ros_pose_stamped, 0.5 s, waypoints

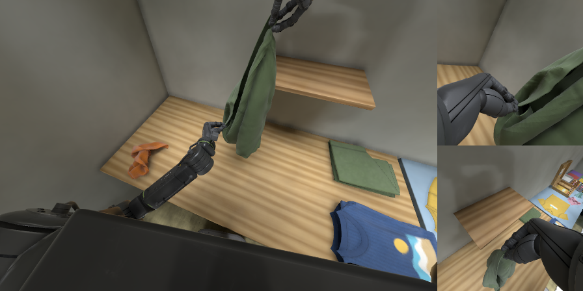R 573 -41 632, 36 36 -86, 18 -93 -31, 0, tips 9 34 105, 19 41 105, 4 48 106, -11 39 102, -24 40 92. L 518 67 311, 71 -63 -31, -67 -74 0, 0, tips 12 -35 105, 17 -42 105, 4 -39 106, -11 -38 102, -24 -40 92. Base. Head 10 55. Camera 125 13 743, 56 10 -82, 18 -98 0
right_pose: {position: {x: 0.5725, y: -0.0408, z: 0.6320}, orientation: {x: -0.963, y: -0.058, z: -0.197, w: 0.172}}
right_gripper: {position: 0.0000}
right_thumb: {thumb_x: 0.0088, thumb_y: 0.0341, thumb_z: 0.1048}
right_index: {index_x: 0.0190, index_y: 0.0406, index_z: 0.1050}
right_middle: {middle_x: 0.0044, middle_y: 0.0475, middle_z: 0.1058}
right_ring: {ring_x: -0.0107, ring_y: 0.0385, ring_z: 0.1020}
right_little: {little_x: -0.0235, little_y: 0.0399, little_z: 0.0919}
left_pose: {position: {x: 0.5176, y: 0.0669, z: 0.3112}, orientation: {x: 0.756, y: -0.290, z: 0.549, w: 0.209}}
left_gripper: {position: 0.0000}
left_thumb: {thumb_x: 0.0121, thumb_y: -0.0349, thumb_z: 0.1049}
left_index: {index_x: 0.0173, index_y: -0.0419, index_z: 0.1054}
left_middle: {middle_x: 0.0039, middle_y: -0.0393, middle_z: 0.1060}
left_ring: {ring_x: -0.0106, ring_y: -0.0384, ring_z: 0.1017}
left_little: {little_x: -0.0236, little_y: -0.0400, little_z: 0.0918}
base: {forward: 0.0000, left: 0.0000, turn_left: 0.000}
head: {pan: 0.176, tilt: 0.962}

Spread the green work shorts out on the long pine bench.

right_pose: {position: {x: 0.5631, y: -0.0536, z: 0.6271}, orientation: {x: -0.962, y: -0.157, z: -0.167, w: 0.151}}
right_thumb: {thumb_x: 0.0162, thumb_y: 0.0636, thumb_z: 0.0901}
right_index: {index_x: 0.0150, index_y: 0.0245, index_z: 0.0966}
right_middle: {middle_x: 0.0043, middle_y: 0.0377, middle_z: 0.1011}
right_ring: {ring_x: -0.0106, ring_y: 0.0387, ring_z: 0.1018}
right_little: {little_x: -0.0235, little_y: 0.0398, little_z: 0.0919}
left_pose: {position: {x: 0.5158, y: 0.0826, z: 0.3187}, orientation: {x: 0.745, y: -0.355, z: 0.514, w: 0.235}}
left_thumb: {thumb_x: 0.0159, thumb_y: -0.0632, thumb_z: 0.0898}
left_index: {index_x: 0.0161, index_y: -0.0257, index_z: 0.0975}
left_middle: {middle_x: 0.0042, middle_y: -0.0308, middle_z: 0.1014}
left_ring: {ring_x: -0.0106, ring_y: -0.0383, ring_z: 0.1017}
left_little: {little_x: -0.0227, little_y: -0.0405, little_z: 0.0917}
base: {forward: -0.0001, left: -0.0001, turn_left: 0.000}
head: {pan: 0.176, tilt: 0.960}
